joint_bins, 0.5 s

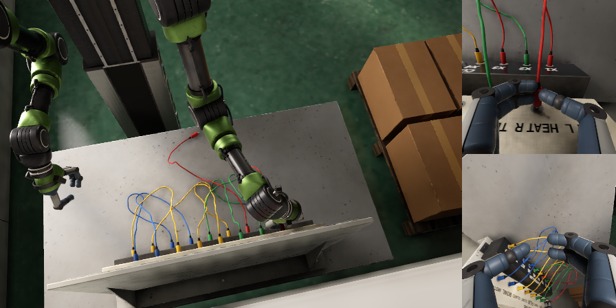R joints 3 -36 141 0 -63 -158, 321 -200 1063, 9 24 -97, -94 34 -1, 24, tips 0 -21 129, 12 20 131, -12 20 130. L joints 17 11 93 -37 -85 -111, 531 420 1010, 7 0 -100, 5 100 1, 3, tips 0 8 127, 12 -11 131, -12 -13 132. Torso joints 807. Base. Camera 724 216 2153, -37 7 -93, 19 98 0

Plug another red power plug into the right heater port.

128 129 127 128 127 128 49 128 128 128 128 128 128 128 128 128 127 134 121 128 129 130 0 128 125 125 128 130 126 128 130 127 128 128 128 128
